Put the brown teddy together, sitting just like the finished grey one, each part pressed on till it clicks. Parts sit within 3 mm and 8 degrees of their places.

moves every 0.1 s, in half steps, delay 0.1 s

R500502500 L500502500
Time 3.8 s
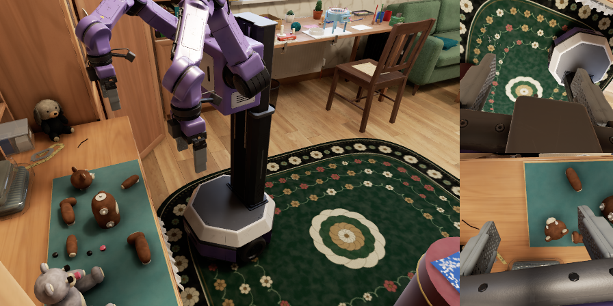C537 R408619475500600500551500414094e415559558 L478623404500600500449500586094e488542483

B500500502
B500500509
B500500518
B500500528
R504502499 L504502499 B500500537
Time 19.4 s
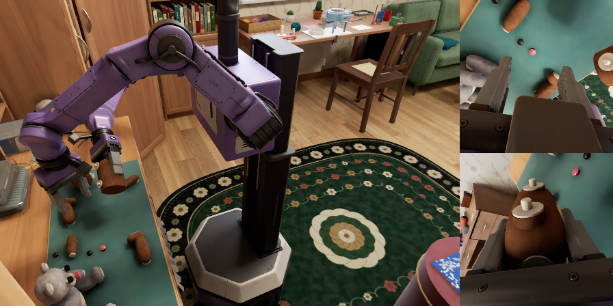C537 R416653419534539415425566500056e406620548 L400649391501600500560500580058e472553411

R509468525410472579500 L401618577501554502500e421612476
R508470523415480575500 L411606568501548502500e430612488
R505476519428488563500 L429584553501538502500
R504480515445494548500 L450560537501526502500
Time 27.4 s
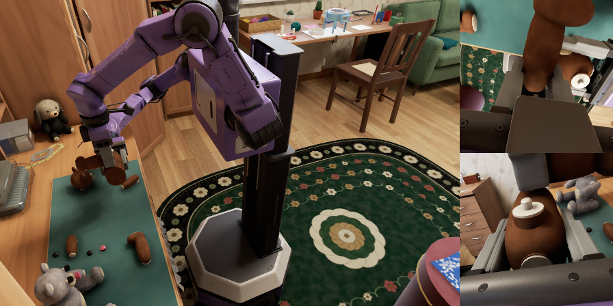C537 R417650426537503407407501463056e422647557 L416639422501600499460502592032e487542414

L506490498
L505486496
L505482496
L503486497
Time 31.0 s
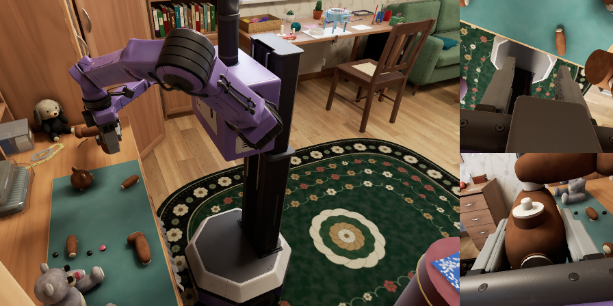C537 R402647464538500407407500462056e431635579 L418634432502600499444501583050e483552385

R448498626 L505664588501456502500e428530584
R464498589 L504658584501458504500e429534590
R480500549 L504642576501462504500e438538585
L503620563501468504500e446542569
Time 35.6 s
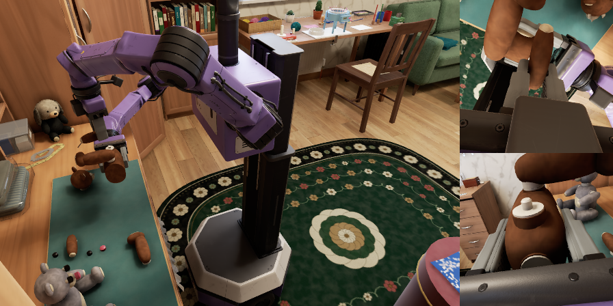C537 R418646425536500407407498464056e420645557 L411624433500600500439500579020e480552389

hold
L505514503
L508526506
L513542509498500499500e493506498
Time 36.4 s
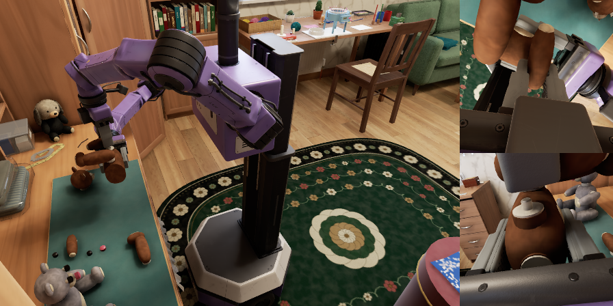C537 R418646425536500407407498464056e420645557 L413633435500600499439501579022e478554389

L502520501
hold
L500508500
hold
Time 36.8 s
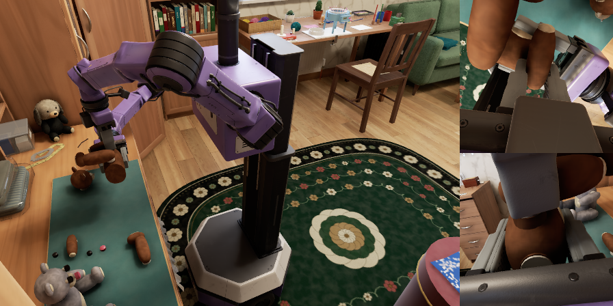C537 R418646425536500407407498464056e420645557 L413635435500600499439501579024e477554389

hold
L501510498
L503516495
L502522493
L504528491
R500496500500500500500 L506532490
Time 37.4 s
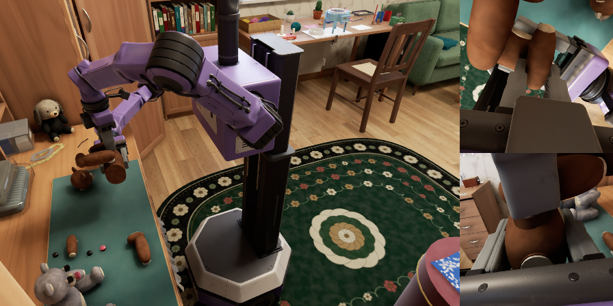C537 R418647425536500407407499464056e420645557 L413636435500600499439501579025e477554389

L506536490
L506540490
R499486502 L508542490
hold
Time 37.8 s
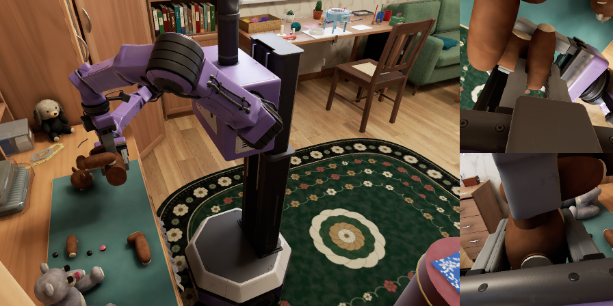C537 R418648424536501407407500464056e420645556 L413637434499600500439500579025e477555388

L506534490
L504524493
L503512497e498504499
L502502499e498502501
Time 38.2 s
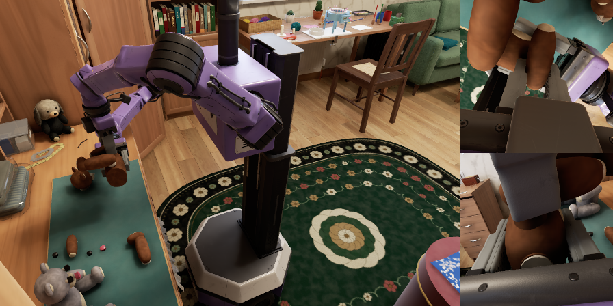C537 R418649424536502407407501464056e420645556 L413638434499600500439499579025e477555388

L502494501
L501490504
L502486506
L502490506
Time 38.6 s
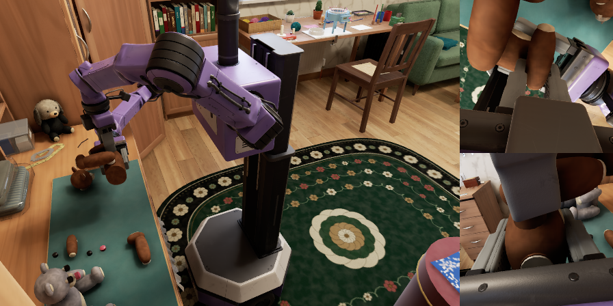C537 R418647424536501407407500464056e420645557 L413636434499600499439500579025e478554388

L501494504
hold
hold
hold
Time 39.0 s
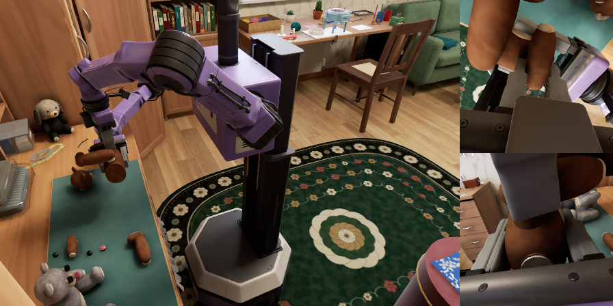C537 R418646425536500407407499464056e420644557 L413635435500600498439501579025e478554389

L500498500502500499517
hold
L500500500
hold
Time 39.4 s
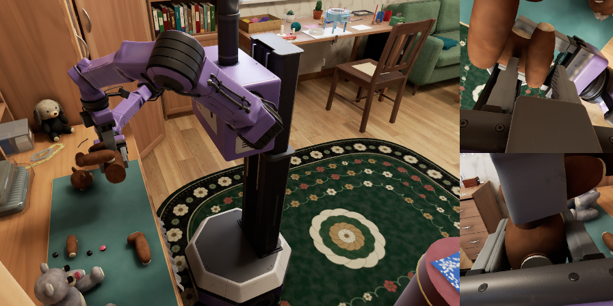C537 R418646425536500407407499464056e420644557 L413634435500600499439501579042e478554389

L502490499
L500464500
L500448500
L499450498500498500500
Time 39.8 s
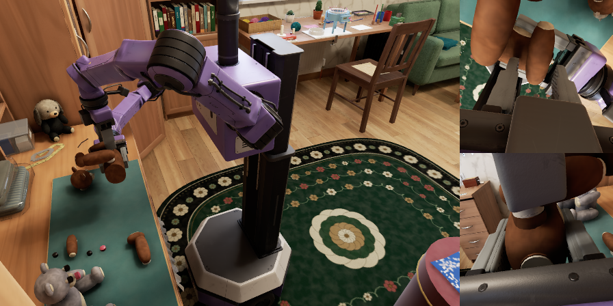C537 R418646425536500407407499464056e420644557 L413632435500600499439501579042e478554389

L494462485498492501500e512492499
L482470465500484500500
L465474433500470500508
L447480398500454500500
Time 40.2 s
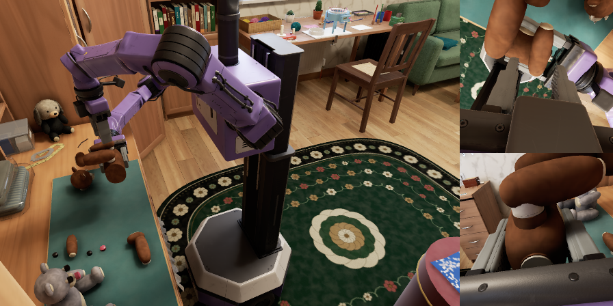C537 R418646425536500407407499464056e420645557 L412625432500600499436501577042e480552389

L433490369500438500500
L424504353500428500500e485522481
L427526354500424500500e476530482
L435554370500424500500e469538484
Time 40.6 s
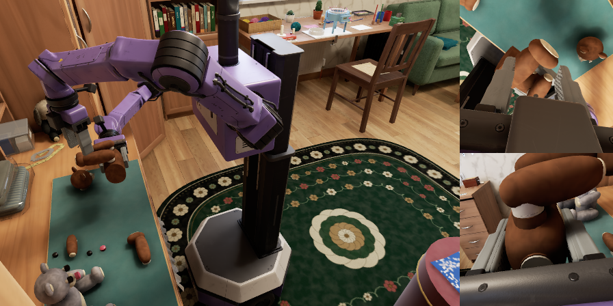C537 R418646425536500407407499464056e420644557 L400624411501600500413501549050e479555386

L448590394499424502500e464540489
L459628420499424502500e459546493
L469660438499422502500e454552498
L474680449498420501500e447562502
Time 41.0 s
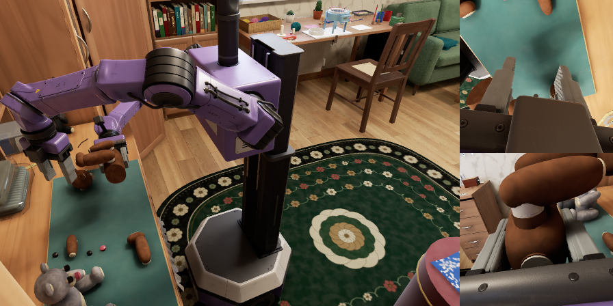C537 R418646425536501407407499464056e420645557 L393639396501600500401500510050e472562384

L477680454498422501500e447568504
L481668462501430502500
L485638469499442502500
L490606478501456502500
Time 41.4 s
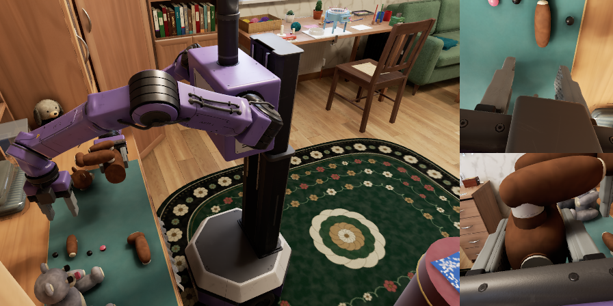C537 R418646425536501407407499464056e420644557 L390665389501600500404501472050e464573385

L494572487499472502500
hold
L499520498
L500508500500498500500
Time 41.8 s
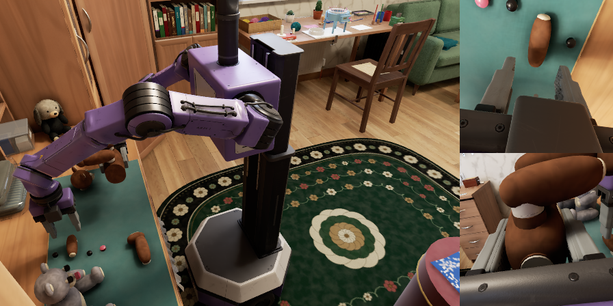C537 R418646425536500407407499464056e420644557 L389673388500600500408500461050e462577385

hold
hold
hold
L500510500
L500522500
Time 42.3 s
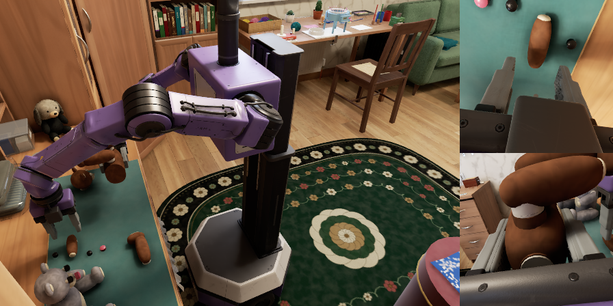C537 R418646425536500407407499464056e420645557 L389674388500600500408500460050e461578385

L500544500
L501560502
L501564502
L500556500
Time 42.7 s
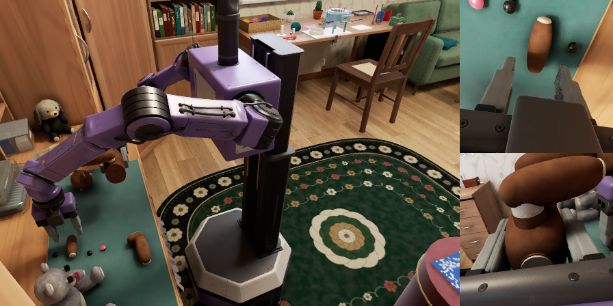C537 R418646425536500407407499464056e420645557 L389678388500600500408500460050e460581386

L500540500
R500502500499500498500 L500526500501498502460
R500502500505500486500 L500514500501498502460
R500502500512500470500 L500506500500500500467
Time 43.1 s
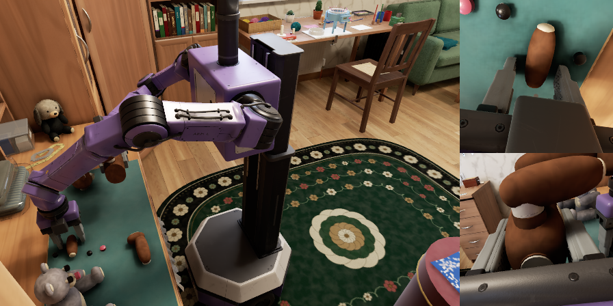C537 R418646425536500407407499464056e420645557 L389685388500600500408500460033e458585386

R500502500523498442500e484474502 L502496499500500500500
R500502500534498414500 L502486499500502500500
R500502500541498393500e484476502 L503466503500510500500e514472490
R501502502546500382500e492486502 L504446507500524500500
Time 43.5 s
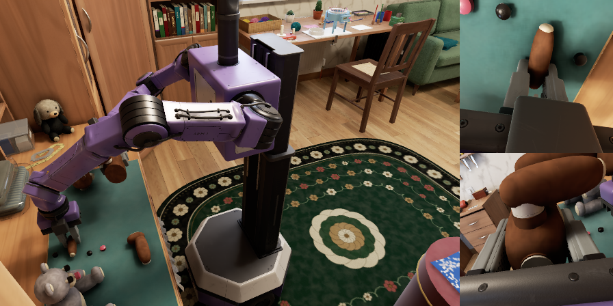C537 R418646425537500407410524464056e419642557 L389685388500600500408500460020e458584386

R501500502549500377500e498496501 L509434516500550500500
R500500500550500374500 L515432523500576500500
R500500500550498374500e496494499 L519434530500602500500
R500502500550498374500e496496499 L520436536500618500500
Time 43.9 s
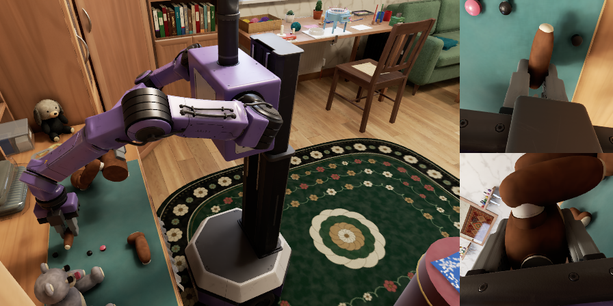C537 R418646425537500407445580478056e418641557 L390676390500600500402500479020e461579384

R500502500552498372500e498498499 L523440539499628498500
R500502500553498367500e498496499 L524442541499632498500
R500502500555498367500e498496499 L523442539500634500500
R500502500553498369500e498498499 L523442539500634500500
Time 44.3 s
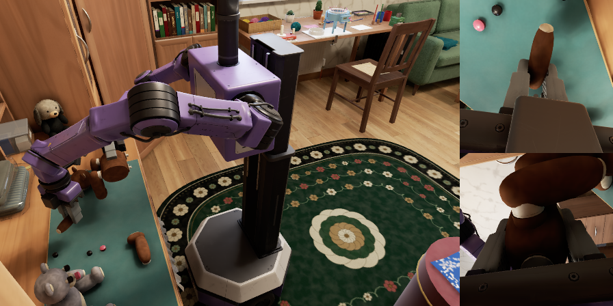C537 R418646425538500408508600503056e418641557 L393667395500600500409500542020e466574380

R500500500554498371500e498498499 L523442539500634500500
R500500500552498374500e498498499 L524442541500634500500
R500500500551498376500e498498499 L524442541499636498500
R500502500549498383500e498496499 L523444539499634498500
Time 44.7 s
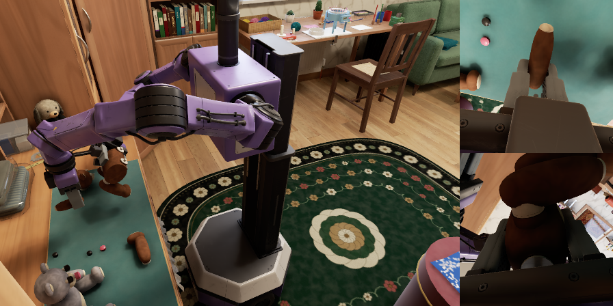C537 R418646425539499408574560531056e418641556 L397656402499600500467500594020e471573374

R500502500541498402500 L523444539499632498500
R500502500531498425500e499498498 L523446537500628500500e513504480
R500502500520498453500 L523446537500628500500e512506482
L523446539500630500500e510508483
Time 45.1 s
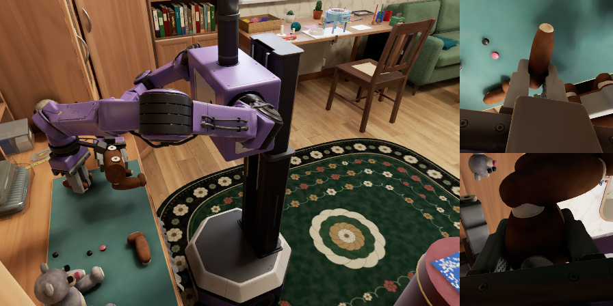C537 R418646425539499408591513539056e417641556 L400648407500600500528500596020e473573372

L523444539500632500500e507508488
L524444541500634500500e504508491
L523442539500634500500e502508493
L523442539500634500500e499506496
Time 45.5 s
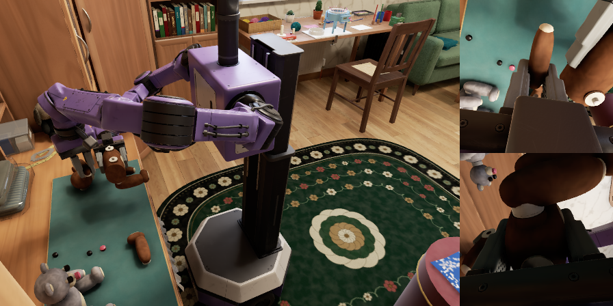C537 R418646425540499408592501540056e417641556 L404640413500600500583500556020e474575369

L524444541499634498500e496508499
L524446541500636500500e492510500
L525452545500636500500e488514503
L528460548500634500500e486516504
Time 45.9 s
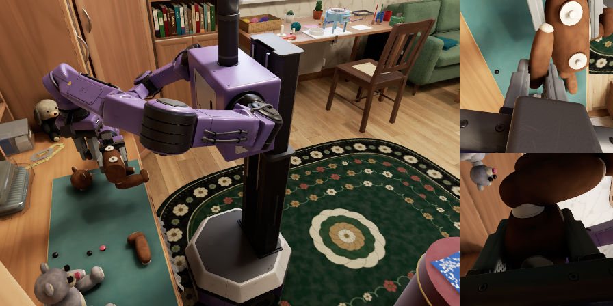C537 R418646425540499408592501540056e417641556 L407630420500600500598500480020e473577368

L531472554500634500500e483520507
L534484555500632500500e479526508
L534494555500626500500e478528510
L531498552500614500500e478528510
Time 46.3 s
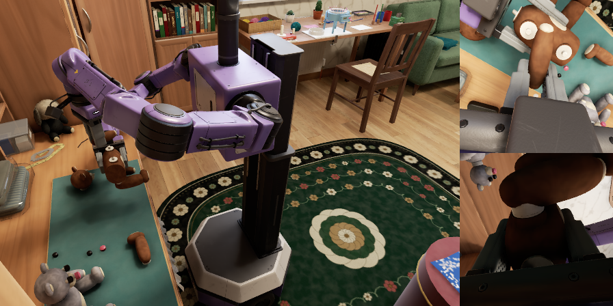C537 R418646425540499408592502540056e417641556 L411625427500600500568500426020e471580369

L524502543500590500500
L519502532500564500500
L511502518500538500500
hold
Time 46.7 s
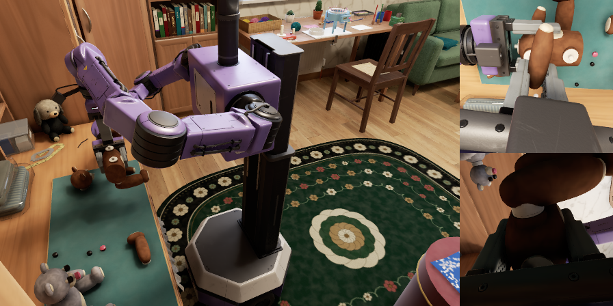C537 R418646425540499408592502540056e417641556 L416625434500600500520500402020e468585370

hold
hold
hold
L496514501
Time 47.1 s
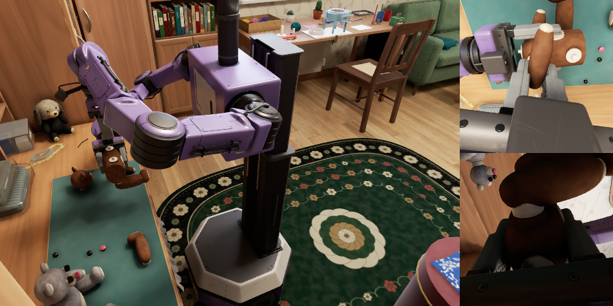C537 R418646425540499408592502540056e418641556 L416625435500600500512500401020e468585371

L492526500
L487544499
L485552498
L487550497e493528498
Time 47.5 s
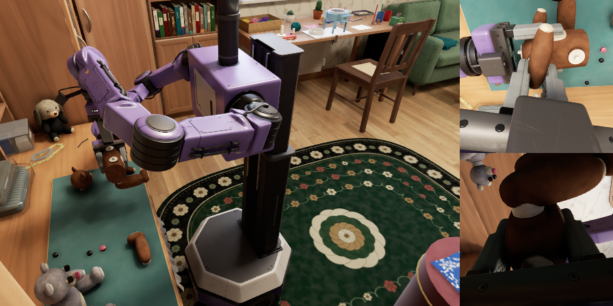C537 R418646425540499408592502540056e418641556 L415628435500600500512500401020e467587371

L491542498e495524497
L498530499e496518499
L500520500
L500512500
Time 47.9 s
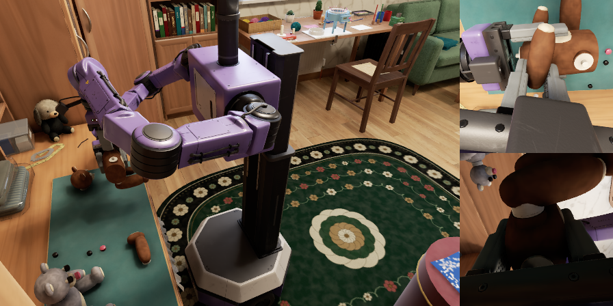C537 R418646425540499408592502540056e417641556 L414634435500600500512500401023e466591370

hold
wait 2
L501510498
L503516495
L504524493
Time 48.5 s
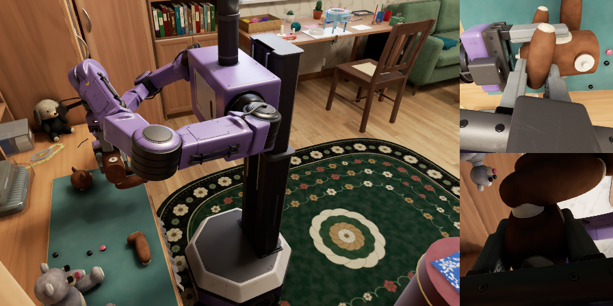C537 R418646425540499408592501540056e418642556 L413635435500600500512500401025e466592370

L504530493
R501494502 L504534491
L504538491
L505540488
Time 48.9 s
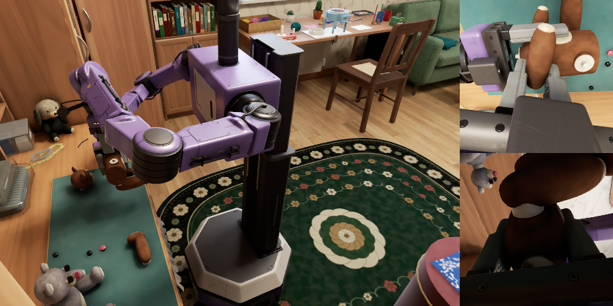C537 R418648424540499408592501540056e418642556 L414636435499600501512501401025e466594369

L505542486
hold
hold
L502526491
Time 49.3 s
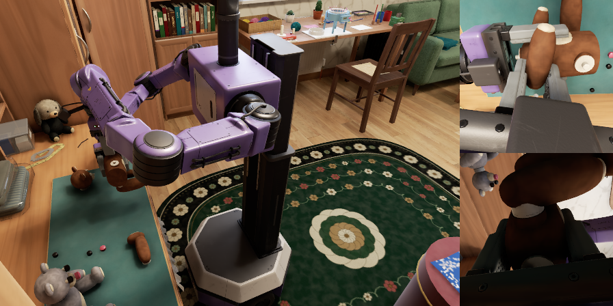C537 R418649424540501408592501540056e418642555 L414638434499600502512502401025e467595368

L501516496
L499506498
L498498501
L497492503
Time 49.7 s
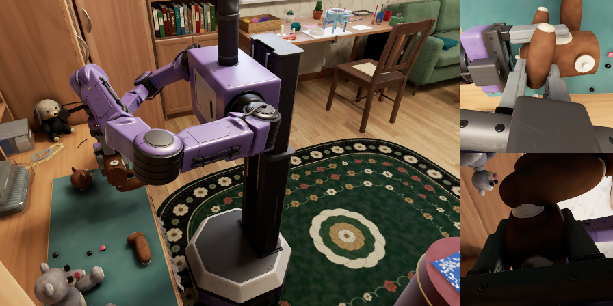C537 R418648424540500408592501540056e418642555 L414637434499600501512501401025e467594369

L497488503e494490510
L499490502e499490504
Le499496502
hold
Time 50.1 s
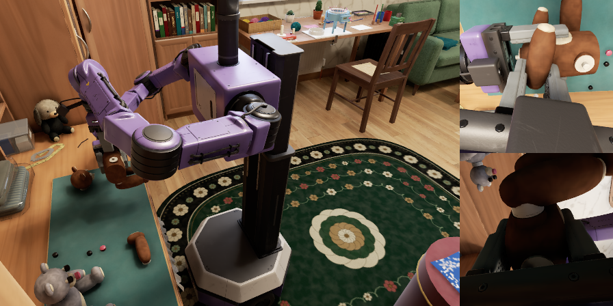C537 R418646425540499408592502540056e417641556 L414635435500600500512500401025e466592370

hold
hold
hold
L500500500500500500517
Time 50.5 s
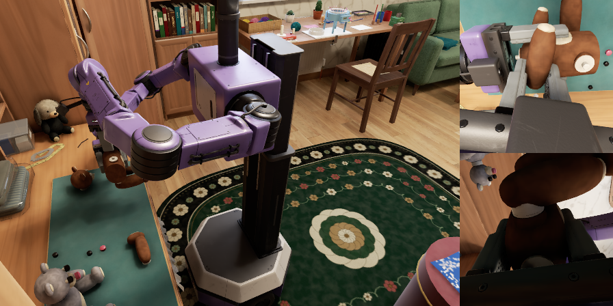C537 R418646425540499408592502540056e417641556 L414635435500600500513500401025e466592370

hold
hold
R500502500 L500502500
L500488500
L500464500
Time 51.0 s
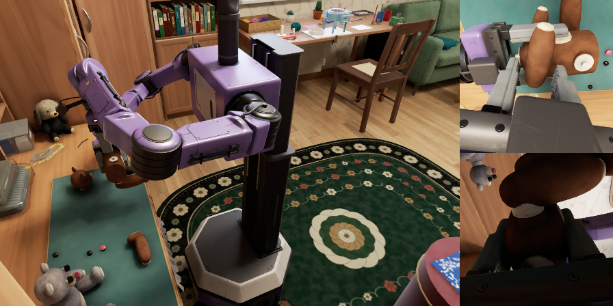C537 R418646425540499408592502540056e418641556 L414634435500600500513500401042e466592370

L499448498
L501452496500498500500
L508462483500490500500
L517470464500478500500
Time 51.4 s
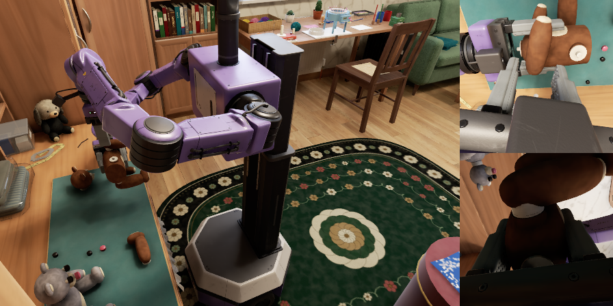C537 R418646425540499408592502540056e418641556 L414627435500600500513500401042e466588371

L528476430500456500516e554472454
L546482394500434500500e584474429
L557500366500412500500e607484415
L565526352500398500500e623496410
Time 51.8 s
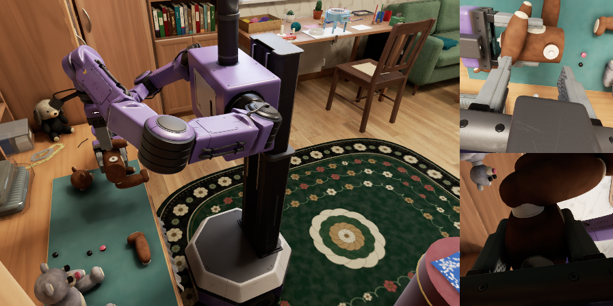C537 R418646425540499408592502540056e418641556 L418624424500600500535500406058e473584365

L566556355500392500500e624512416
L565586368499392498500e619530426
L563612381499392498500
L563634389499390498500
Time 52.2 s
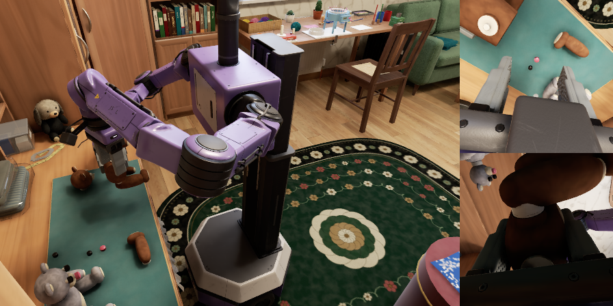C537 R418646425540499408592502540056e418641556 L428631403499600500579501439058e491586352

L562648392499388498500
L562654392500386500500
L561648398500392500500e597562475
L556632408500402500500
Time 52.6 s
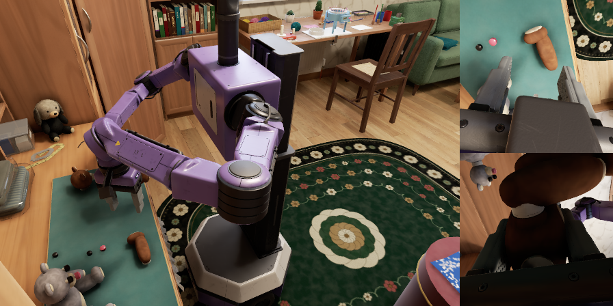C537 R418646425540499408592502540056e418641556 L437653386500600500600500495058e508594344

L546610425500420500500
L534582443500440500500
L521556463500460500500
L513532480
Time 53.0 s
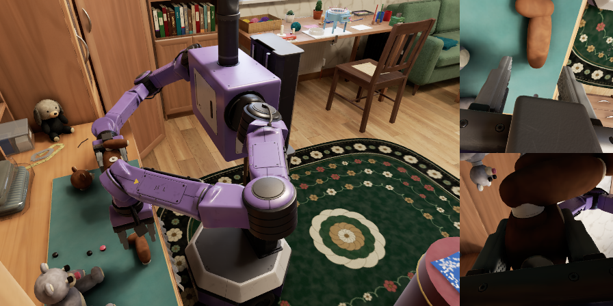C537 R418646425540499408592502540056e418641556 L444670374500600501593500536058e520602342

hold
hold
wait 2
L500514500
L499530502
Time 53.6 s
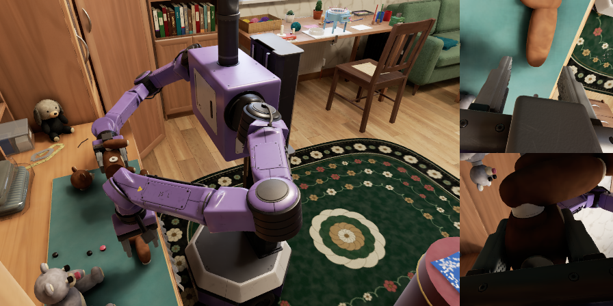C537 R418646425540499408592502540056e418641556 L445672372500600501591500542058e522603342

L501552502
L501568502
L500568500
L500558500
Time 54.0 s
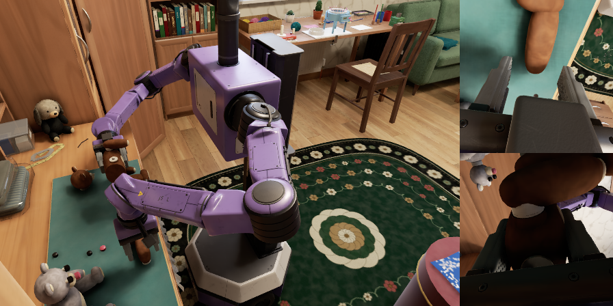C537 R418646425540499408592502540056e418641556 L445678373500600501591500542058e520604342

L500540500498500501500
L500526500498498501460
L501516502500498500460
L500508500500500500460
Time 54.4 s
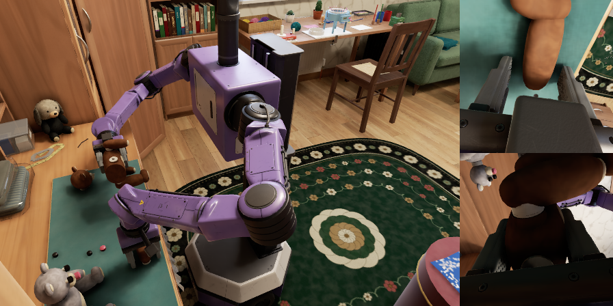C537 R418646425540499408592502540056e418641556 L445685373500600500591500542053e518606342

L500506500500500500490
L500504500500500500490
L500496500500500500490
L499484502500502500490
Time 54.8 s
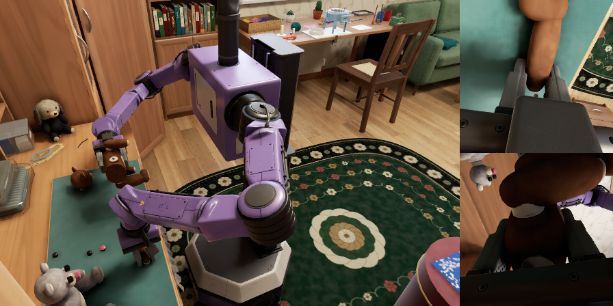C537 R418646425540499408592502540056e418641556 L445686373500600500590500543025e518606342

L496456509500510500490
L489428522500522500490e500484500
L480394547500546500490e480472503
L470368571500572500500e462464504
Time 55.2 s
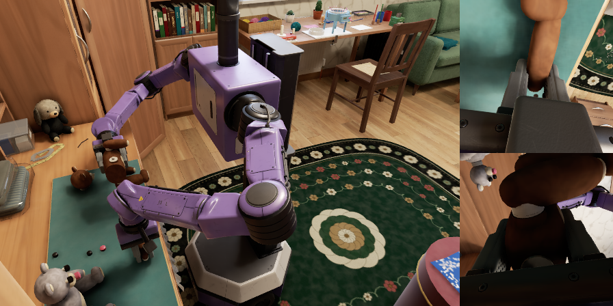C537 R418646425540499408592502540056e418641556 L444681374500600500592500539023e519604342

L461352592499592498500
L456346603499606498500
L454344610499612498500
L453346615500616500500
